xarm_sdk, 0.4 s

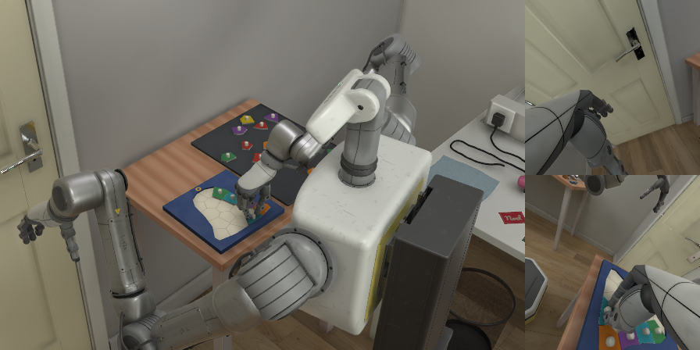R 433 -277 30, 0 0 -100, 46 89 0, 1, tips 17 38 134, 17 63 135, 7 47 77, -11 44 68. L 635 226 224, 0 0 -100, -100 0 0, 104, tips 9 10 133, 25 -112 135, 6 -113 135, -11 -113 131. Base. Camera -297 971 1341, 38 -68 -63, -86 -51 3
right.set_servo_cartesian([433.2, -277.0, 30.2, -180.0, 0.1, 152.5])
right.set_gripper_position(7)
right.move_thumb(16.5, 38.2, 134.0)
right.move_index(17.0, 63.2, 135.4)
right.move_middle(6.7, 47.2, 76.6)
right.move_ring(-10.7, 43.6, 68.1)
left.set_servo_cartesian([634.8, 225.5, 224.5, 179.9, 0.1, -90.0])
left.set_gripper_position(850)
left.move_thumb(8.8, 9.9, 133.1)
left.move_index(24.9, -112.5, 134.8)
left.move_middle(6.5, -112.5, 135.3)
left.move_ring(-11.4, -113.1, 131.3)
base.move(0.0, 0.0, 0.0)

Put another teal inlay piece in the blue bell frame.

right.set_servo_cartesian([433.0, -276.7, 31.3, -179.9, 0.1, 152.5])
right.set_gripper_position(17)
right.move_thumb(16.5, 37.1, 134.1)
right.move_index(17.0, 64.2, 135.4)
right.move_middle(6.5, 47.0, 76.9)
right.move_ring(-10.7, 43.6, 68.0)
left.set_servo_cartesian([634.9, 225.3, 224.4, 179.9, 0.0, -90.0])
base.move(0.0, -0.2, 0.0)
